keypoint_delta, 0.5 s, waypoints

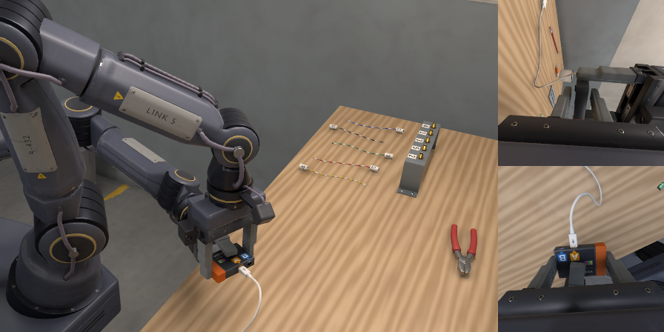R -7 558 674, 0 100 1, -78 1 -63, 74. L -5 562 681, 47 0 -88, -1 -100 0, 30. Camera 689, 3 49 87, 100 -5 0

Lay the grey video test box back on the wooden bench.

R499500499489500493510500510 L492501516500493501500503499
